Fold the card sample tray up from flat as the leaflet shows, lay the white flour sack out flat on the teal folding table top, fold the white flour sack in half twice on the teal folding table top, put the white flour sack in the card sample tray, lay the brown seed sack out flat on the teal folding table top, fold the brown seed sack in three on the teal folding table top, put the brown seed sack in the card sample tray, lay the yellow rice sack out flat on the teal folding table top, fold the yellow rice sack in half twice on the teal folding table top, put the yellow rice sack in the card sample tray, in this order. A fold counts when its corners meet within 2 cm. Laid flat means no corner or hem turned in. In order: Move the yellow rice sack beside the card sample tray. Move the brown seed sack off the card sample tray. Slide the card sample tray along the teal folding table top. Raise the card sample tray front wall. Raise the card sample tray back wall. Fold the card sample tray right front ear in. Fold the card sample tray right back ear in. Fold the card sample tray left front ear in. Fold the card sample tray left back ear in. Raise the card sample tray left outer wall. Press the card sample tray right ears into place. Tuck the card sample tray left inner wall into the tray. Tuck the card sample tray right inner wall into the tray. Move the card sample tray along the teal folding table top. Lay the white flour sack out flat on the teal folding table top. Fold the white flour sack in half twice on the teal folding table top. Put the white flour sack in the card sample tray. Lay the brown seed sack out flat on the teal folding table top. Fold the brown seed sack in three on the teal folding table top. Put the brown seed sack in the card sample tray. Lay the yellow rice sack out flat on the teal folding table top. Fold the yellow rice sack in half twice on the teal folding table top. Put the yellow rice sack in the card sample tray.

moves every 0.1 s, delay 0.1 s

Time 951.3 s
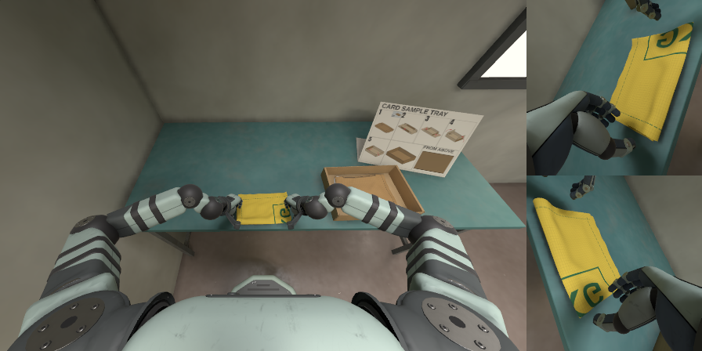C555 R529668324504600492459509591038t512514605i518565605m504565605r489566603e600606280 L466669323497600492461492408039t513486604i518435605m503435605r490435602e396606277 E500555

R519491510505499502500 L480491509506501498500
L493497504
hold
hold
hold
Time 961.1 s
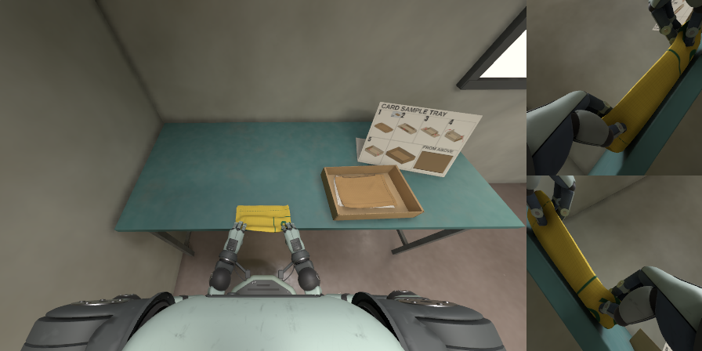C555 R520677311483564575475424559000t514529604i518542605m503539606r489538602e588636245 L477677310514563576477577440000t514463602i517451606m504453605r489458602e410637241 E500555

R500473536500495500500 L499473536500505500500e485487522
R500472536498496499500 L499472537499504500500e486485524
R500472534496496498500 L500472535496503502500e487484525
R500471534495497497500 L500471534494503503500e488483526
R499472534494498497500 L501471533494502503500e490482526
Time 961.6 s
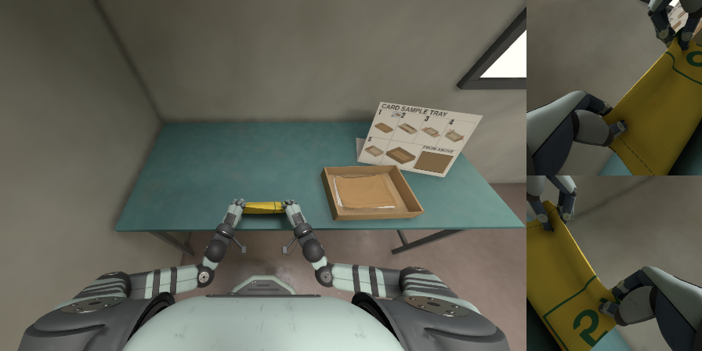C555 R520663329479566572469426559000t514529604i518542605m503539606r489538602e596627258 L476663328519566573471574440000t516463603i518451606m507453605r489459602e402630252 E500555

R499470532493498496500 L500469533493502503500e491480526
R499466528491498495500 L500466529491502504500
R498463522490498494500e511472522 L501463522490502505500
R498460516489498494500e511468522 L502460516488501506500
R499461512488499493500e510461527 L502460512488501506500e491463530
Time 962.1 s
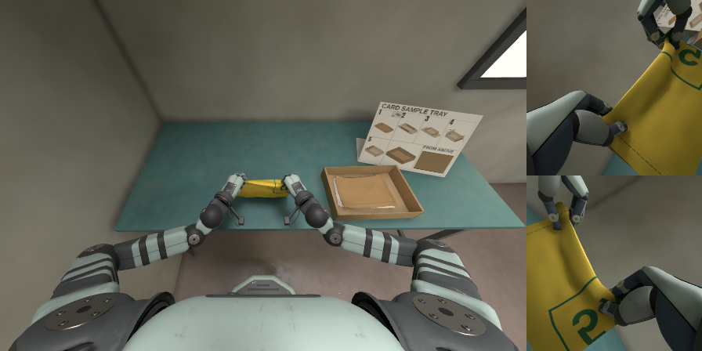C555 R519646346483578560462438569000t514530604i518542605m503539606r489538602e601615270 L476646344516578561464562430000t516463602i518451606m507453605r489459602e396618266 E500555

R500466509490500493500e506457529 L501465510490500506500e494459531
R500471508491500494500e500459528 L501471508491500505500e500460530
R500477506492499495500e495465525 L501476506492500504500e505467527
R501486503495500497500e495478516 L499485503495500503500
Re497493506
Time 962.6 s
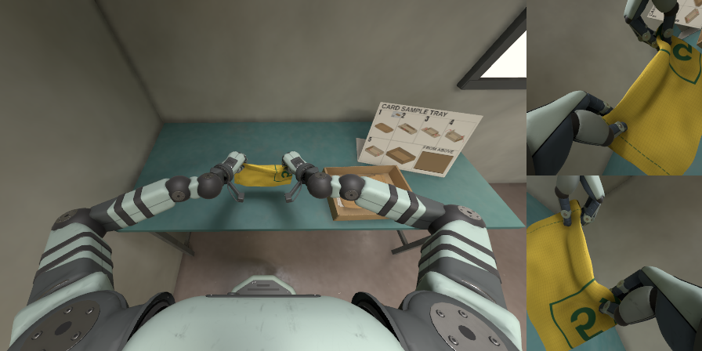C555 R519628351491589546456455578000t514530604i518542605m503540606r489538602e603594284 L477629350508589546459545420000t516463602i518451606m507453605r489459602e394598281 E500555

R500500498
hold
hold
hold
R501500499 L500500500
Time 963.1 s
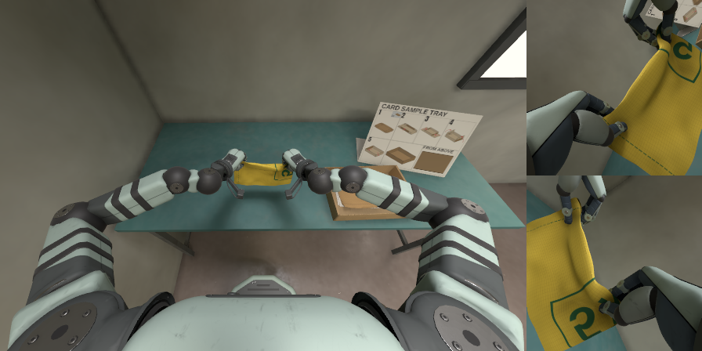C555 R519627352492589544456457579000t514530604i518542605m503540606r489538602e602592286 L476628351507589544459543420000t516463602i518451606m507453605r489459602e395597283 E500555

L499500500
hold
R500500498
L500500499
hold
hold
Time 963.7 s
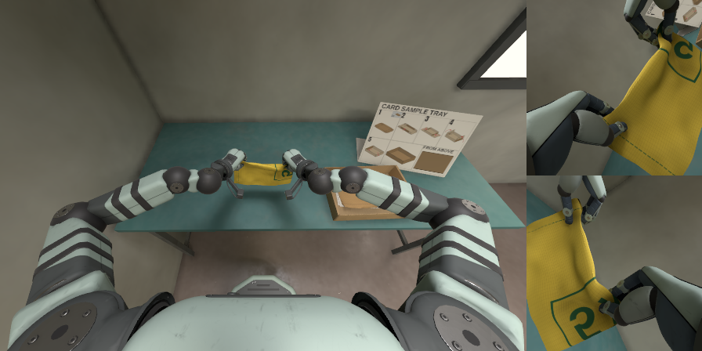C555 R520627351492590544456457579000t514530604i518542605m503540606r489538602e602592286 L476628351507590544459543419000t516463602i518451606m507453605r489459602e395597283 E500555

hold
B500498500
B500493500
B500485500
B499477500
B499469500
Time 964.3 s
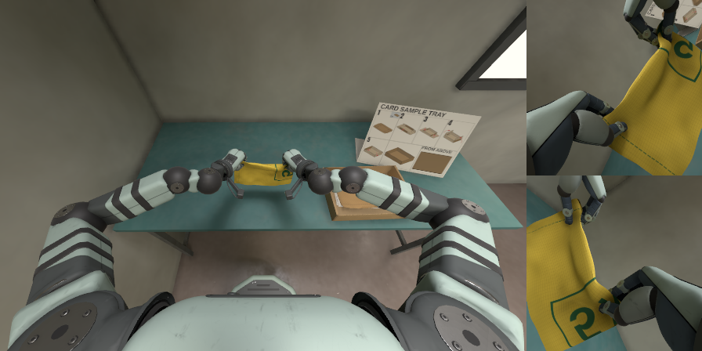C555 R520627351492590544456458579000t514530604i518542605m503540606r489538602e604592285 L477628351507590544459543420000t516463602i518451606m507453605r489459602e397597283 E500555

B499461500
B498454500
B498449500
B498445500
B498441500
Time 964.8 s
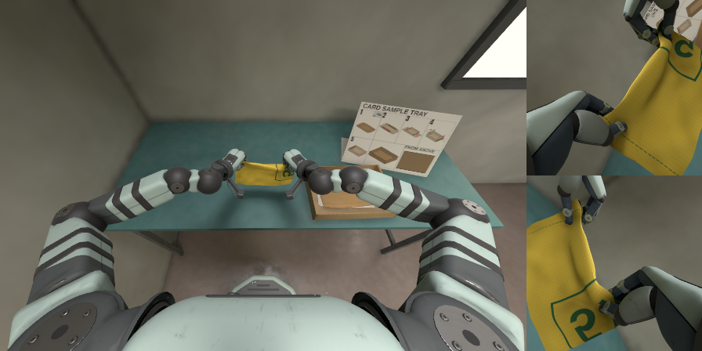C555 R520628351492590544456457579000t514530604i518542605m503540606r489538602e603592285 L476628351507590544459543420000t516463602i518451606m507453605r489459602e395597283 E500555

B498438500
B498436500
B498435500
B498435500
B498437500
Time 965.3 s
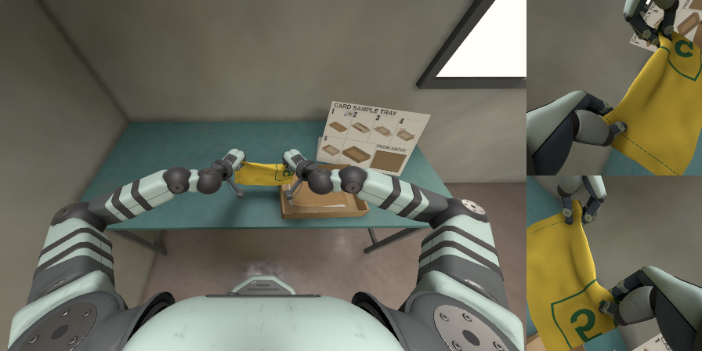C555 R520627351492590544456457579000t514530604i518542605m503540606r489538602e603592285 L476628351507590544459543419000t516463602i518451606m507453605r489459602e395597283 E500555

B498440500
B499443500
B499449500
B499454500
B498460500
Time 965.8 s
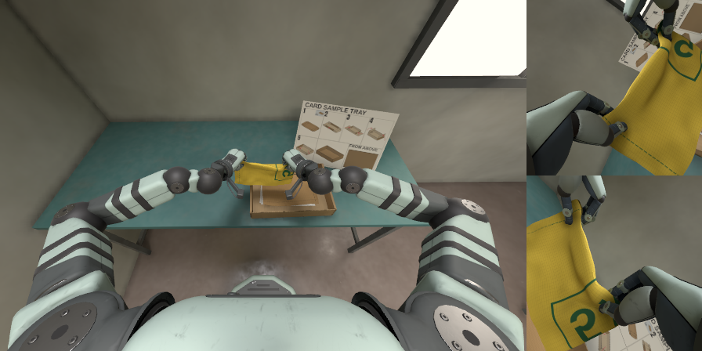C555 R519628351492589544456457579000t514530604i518542605m503540606r489538602e602592286 L476628351506590544459543419000t516463602i518451606m507453605r489459602e394597283 E500555

B499467500
B499475500
B499482500
B500491500
hold
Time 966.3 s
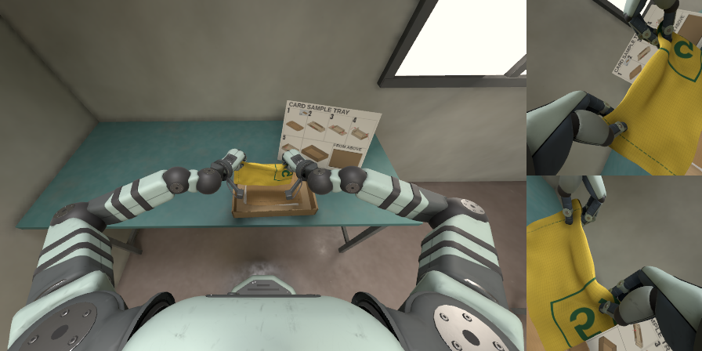C555 R519628351492590544456457579000t514530604i518542605m503540606r489538602e601592286 L476628351506590544459543419000t516463602i518451606m507453605r489459602e394597283 E500555

hold
hold
hold
hold
hold
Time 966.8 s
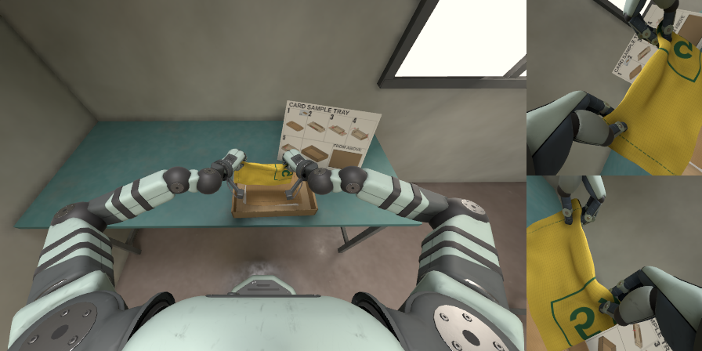C555 R520627351492590544456457579000t514530604i518542605m503540606r489538602e603592285 L476628351507590544459543419000t516463602i518451606m507453605r489459602e395597283 E500555

L500499499
hold
hold
hold
hold
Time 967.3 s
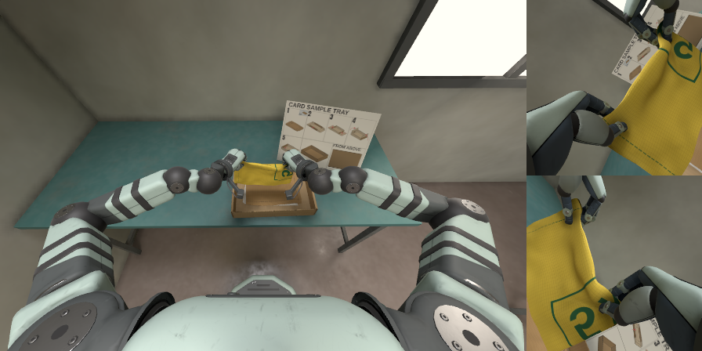C555 R520628351492590544456457579000t514530604i518542605m503540606r489538602e603592285 L476628351507590544459543419000t516463602i518451606m507453605r489459602e395597283 E500555

R508506483498501499500 L508506481498499501500
R516513467495502498500 L516513463495498502500
R519516463494502497500 L519517458494498503500e521515510
R517519468494503497500 L517519464494497503500e527521511
R510528482493503497500 L510527480493497503500e522518506
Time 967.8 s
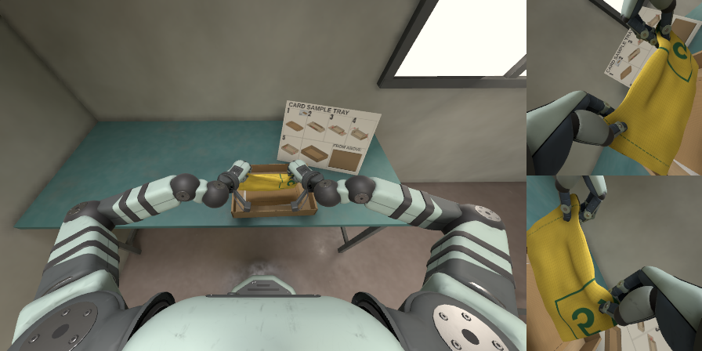C555 R525632341495592539457463582000t514530604i518542605m503540606r489538602e607591281 L482633339504592539460537416000t516463602i518451606m507453605r489459602e399600285 E500555

R502534497492503496500 L503534496492497504500e514513503
R498533513490504495500 L500533513490496505500e517512506
R498527524489505495500 L499529524489495505500i498529484m496515492e523509509
R498524530488505495500 L499526531488494505500e526503513
R499523532487505494500e467506527 L501523532487495505500e529499515
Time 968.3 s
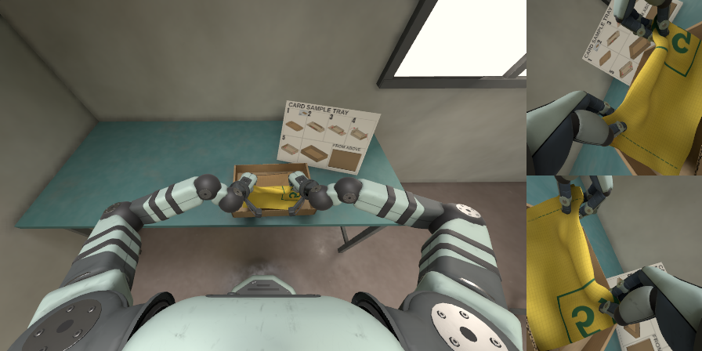C555 R528649342505597523461480590000t514530604i518542605m503540606r489538602e602595286 L484649339494597523464520409000t515462602i518451606m506451606r489459602e411608290 E500555

R499525530486505494500 L501525529486495505500i498530484m501513493r500501500e531498515
R499528526486505494500 L500528526486495505500e532497514
R499526523488505495500 L500526523488495504500t504466475e529496512
R498524522490504496500 L500524523490496503500e528495510
R499521521493503497500 L500521521493497503500
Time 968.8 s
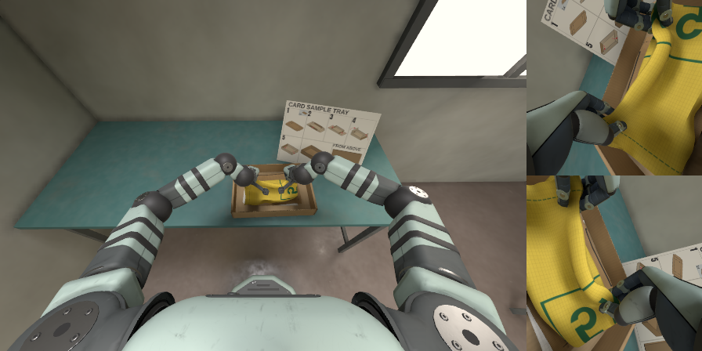C555 R527663356515599497470508595000t514530604i518542605m503540606r489538602e583598297 L484664353485599496473492404000t516461602i518450607m501457604r489460602e427607297 E500555

R500518521495502498500 L499518520495498502500
R500516521495502499500 L499517520495498502500
R499515518496502499500 L499515519496498501500
R500509510498501499500 L499509510498499501500
R500502503
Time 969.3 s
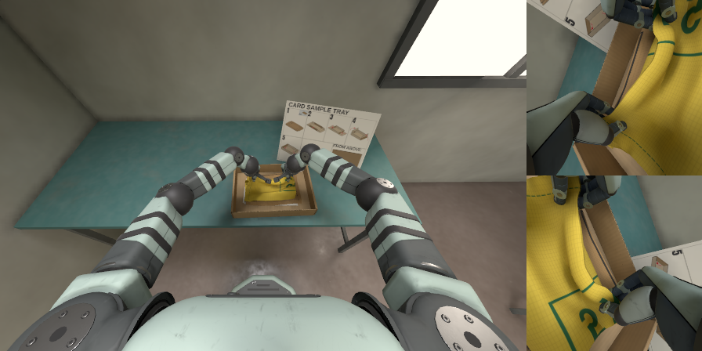C555 R527674367518597484474521594000t514530604i518542605m503540606r489538602e567598303 L484675364482597483478480405000t516461602i518450607m501457604r489460602e441604301 E500555

L500499498
L499499498
hold
hold
hold
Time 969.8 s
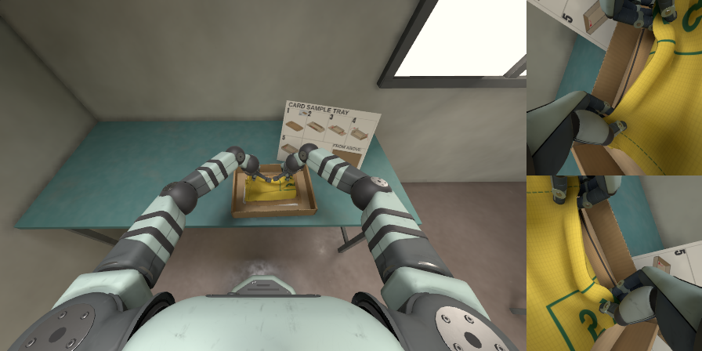C555 R527675368519597484475521594000t514530604i518542605m503540606r489538602e565598303 L484676365482597483478479405000t516461602i518450607m501457604r489460602e442603301 E500555

hold
L499498498
hold
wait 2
Rt505537478i496477487m502488493r500503500 Lt502470480i498527486m503506496r500498500
Rt502519492i499494497m500503498r499513502 Lt499490494i499511494m502496499r499488501
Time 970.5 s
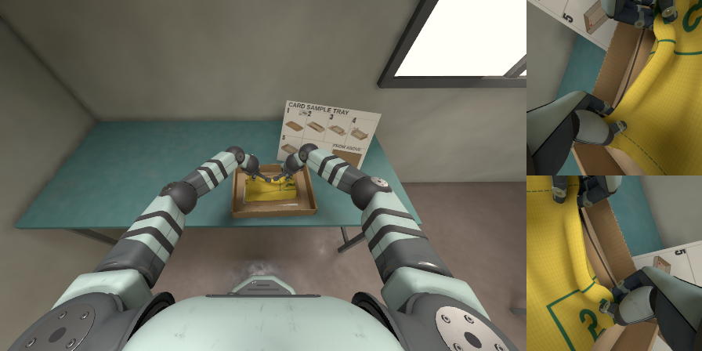C555 R527675368519597484475521594000t514530604i518542605m503540606r489538602e565598303 L484675365482597483478479405000t516461602i518450607m501457604r489460602e442603301 E500555

Rt499493500i500516501m500520500r499520501 Lt497516502i500492499m501484501r499479501
Rt499483501i500521501m500521500r500520500 Lt496526503i500485499m500481502r500478500
R500499498t499478501i498522499m501517499 Lt496529502i500484499m501481501r501487499
Rt500486501i499513499m501511499r501510499 Lt498516501i500490500m500490500r501493499
Rt500495500i499505499 Lt500505500i500497500m500497500
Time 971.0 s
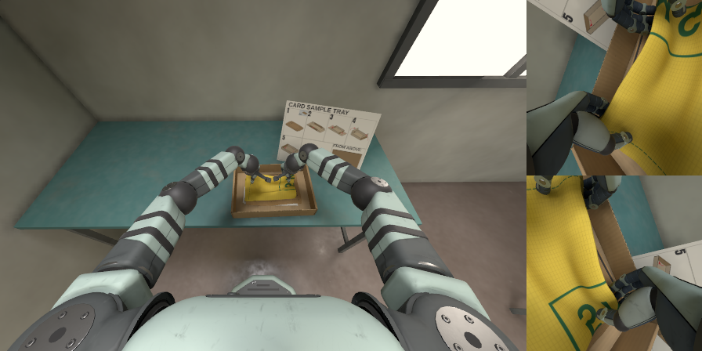C555 R527675368519597484475521594030t513518604i518561606m503560606r489560603e565598303 L484675365481597483478479405033t513482605i518437605m503437605r489437602e442603301 E500555

Rm500503500
Ri500499500
hold
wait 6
R500493500502500500500 L499493500501500499500
R500482503504500501500 L499482502504500499500
